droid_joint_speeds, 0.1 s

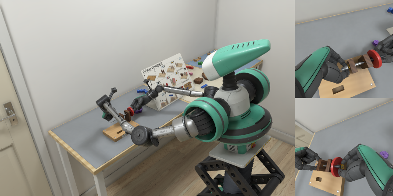R joints 65 7 -48 62 66 -47 62, 658 129 878, -16 89 -43, 94 0 -34, 6, tips 15 31 124, 16 61 125, 7 44 64, -10 42 58, -22 41 52. L joints 69 32 -30 59 66 -84 21, 657 248 878, -30 -50 -81, -94 0 34, 3, tips 15 -34 124, 16 -58 126, 7 -45 63, -10 -43 55, -22 -42 51. Torso joints 194. Base. Camera -470 1009 1773, 65 -58 -50, -69 -72 -6

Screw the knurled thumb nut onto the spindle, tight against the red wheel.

[0.03, -0.02, 0.02, -0.06, 0.05, -0.08, 0.02, 0.97, -0.010, -0.022, 0.005, -0.002, 0.009, 0.004, 0.000, 0.000, 0.000, 0.000, 0.000, 0.000, 0.000, 0.000, 0.000, 0.00, 0.00, 0.00, 0.00, 0.00, 0.00, 0.00, 1.00, 0.000, 0.000, 0.000, 0.000, 0.000, 0.000, 0.000, 0.000, 0.000, 0.000, 0.000, 0.000, 0.000, 0.000, 0.000, 0.000, 0.000, 0.000, 0.00]
